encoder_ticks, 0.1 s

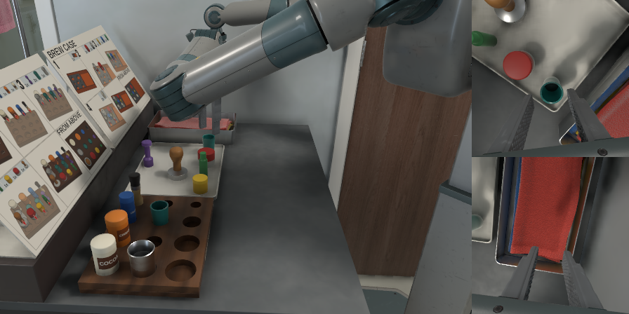R joints 78 -12 -87 35 79 -83 -2, 733 103 143, 0 0 -100, 75 -66 0, 39. L joints 51 37 -58 99 61 -100 -36, 597 234 96, -1 0 -100, 100 6 -1, 54. Torso joints 795. Base. Camera -319 894 571, 68 -57 -46, -64 -77 1
2939,1914,1059,2441,2947,1100,2022,39,2626,2466,1389,3174,2736,913,1640,54,795,0,0,2048

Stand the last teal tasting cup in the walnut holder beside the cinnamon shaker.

2939,1914,1060,2441,2947,1100,2021,39,2619,2466,1386,3171,2728,923,1637,54,795,0,0,2048
